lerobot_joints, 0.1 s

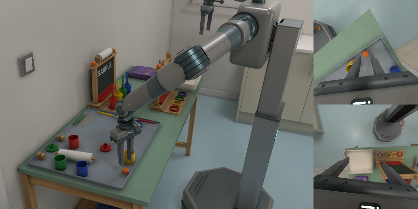R joints 104 75 -90 131 -79 97 -123, 423 -383 1190, 1 0 -100, 0 100 0, 128. L joints 70 86 -113 89 89 -47 -13, 366 687 840, 0 1 -100, 28 96 0, 37. Torso joints 849. Base. Camera -208 1606 1671, 38 -80 -46, -89 -46 6
{"right_j1.pos": 104.2, "right_j2.pos": 74.8, "right_j3.pos": -90.4, "right_j4.pos": 130.9, "right_j5.pos": -78.9, "right_j6.pos": 97.5, "right_j7.pos": -123.2, "right_grip.pos": 100, "left_j1.pos": 69.8, "left_j2.pos": 86.4, "left_j3.pos": -113.2, "left_j4.pos": 88.9, "left_j5.pos": 88.8, "left_j6.pos": -46.6, "left_j7.pos": -13.0, "left_grip.pos": 29, "t1.pos": 848.6, "forward.pos": 0.0, "left.pos": 0.0, "turn_left.pos": 0.0}

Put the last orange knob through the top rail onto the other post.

{"right_j1.pos": 104.2, "right_j2.pos": 74.7, "right_j3.pos": -90.4, "right_j4.pos": 130.9, "right_j5.pos": -78.9, "right_j6.pos": 97.5, "right_j7.pos": -123.1, "right_grip.pos": 100, "left_j1.pos": 69.3, "left_j2.pos": 85.9, "left_j3.pos": -113.5, "left_j4.pos": 88.4, "left_j5.pos": 89.1, "left_j6.pos": -45.8, "left_j7.pos": -13.1, "left_grip.pos": 29, "t1.pos": 848.5, "forward.pos": 0.1, "left.pos": -0.2, "turn_left.pos": 0.0}
